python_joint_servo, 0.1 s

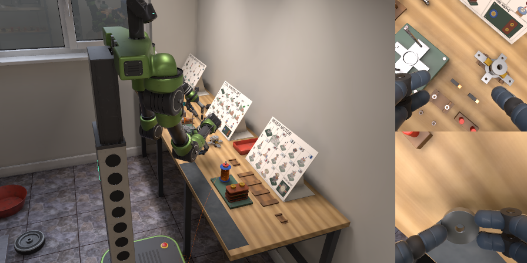R joints -47 25 72 44 -100 87, 382 230 58, -5 4 -100, 82 -57 -6, 25, tips 0 -21 129, 12 21 131, -12 21 130. L joints 43 3 128 47 -105 98, 456 456 225, 37 20 -91, 58 -81 6, 64, tips 0 41 145, 12 -40 147, -12 -40 146. Torso joints 639. Base. Camera -198 -1322 1074, 31 83 -47, 94 -34 3
right.servo_j([-0.812, 0.433, 1.250, 0.772, -1.749, 1.527])
right.gripper.move(0.025)
right.move_thumb(0.000, -0.021, 0.129)
right.move_index(0.012, 0.021, 0.131)
right.move_middle(-0.012, 0.021, 0.130)
left.servo_j([0.748, 0.057, 2.241, 0.827, -1.832, 1.715])
left.gripper.move(0.064)
left.move_thumb(0.000, 0.041, 0.145)
left.move_index(0.012, -0.040, 0.147)
left.move_middle(-0.012, -0.040, 0.146)
torso.move(0.639)
base.move(0.000, 0.000, 0.000)

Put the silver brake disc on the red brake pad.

right.servo_j([-0.712, 0.312, 1.509, 0.788, -1.773, 1.706])
right.gripper.move(0.010)
right.move_thumb(0.000, -0.016, 0.126)
right.move_index(0.012, 0.016, 0.128)
right.move_middle(-0.012, 0.017, 0.129)
left.servo_j([0.749, 0.057, 2.240, 0.827, -1.832, 1.714])
left.move_index(0.012, -0.041, 0.147)
